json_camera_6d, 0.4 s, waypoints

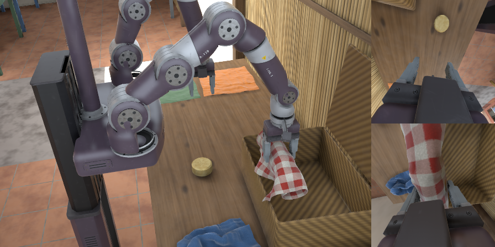R 288 98 1187, 8 83 55, 99 -13 6, 71. L 62 -123 1469, 7 83 55, -99 12 -7, 69. Base. Camera 1011, -8 -84 -54
{"right": {"position": [0.288, 0.098, 1.187], "rotation": [-0.115, -0.538, 0.835, 0.990, -0.126, 0.055], "gripper": 0.071}, "left": {"position": [0.062, -0.123, 1.469], "rotation": [0.121, 0.537, -0.835, -0.990, 0.121, -0.066], "gripper": 0.069}, "base": [0.000, 0.000, 0.000]}

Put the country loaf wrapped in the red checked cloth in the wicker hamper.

{"right": {"position": [0.325, 0.117, 1.190], "rotation": [-0.114, -0.536, 0.836, 0.990, -0.129, 0.053], "gripper": 0.068}, "left": {"position": [0.062, -0.124, 1.469], "rotation": [0.121, 0.537, -0.835, -0.991, 0.120, -0.066], "gripper": 0.069}, "base": [0.000, 0.000, 0.000]}
